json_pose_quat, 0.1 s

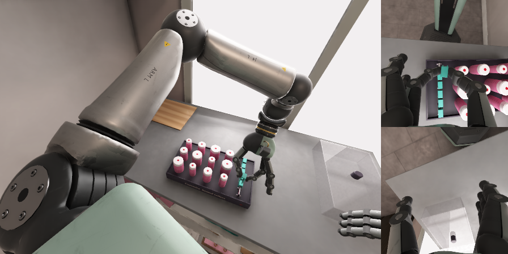R 453 -254 148, 0 0 -100, 0 100 0, 126, tips 0 -75 145, 23 74 147, 0 74 147, -23 74 147. L 417 77 139, -55 -5 -83, -22 97 8, 8, tips 0 14 145, 23 -77 145, 0 -12 146, -23 -78 144. Base. Head 40 44. Camera 118 52 590, 55 47 -69, 65 -76 0
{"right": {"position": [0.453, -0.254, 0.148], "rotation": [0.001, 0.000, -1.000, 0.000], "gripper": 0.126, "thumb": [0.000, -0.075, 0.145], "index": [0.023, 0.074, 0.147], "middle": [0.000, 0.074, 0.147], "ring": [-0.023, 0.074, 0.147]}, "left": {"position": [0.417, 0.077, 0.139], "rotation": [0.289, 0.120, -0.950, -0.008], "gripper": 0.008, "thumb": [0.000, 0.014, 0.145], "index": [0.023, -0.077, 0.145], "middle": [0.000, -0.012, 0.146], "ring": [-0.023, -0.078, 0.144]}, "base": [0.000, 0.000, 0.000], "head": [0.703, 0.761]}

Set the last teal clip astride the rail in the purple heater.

{"right": {"position": [0.453, -0.254, 0.149]}, "left": {"position": [0.413, 0.065, 0.111], "rotation": [0.303, 0.159, -0.940, -0.014], "gripper": 0.000, "thumb": [0.000, 0.000, 0.138], "middle": [0.000, 0.010, 0.136], "ring": [-0.023, -0.079, 0.144]}}
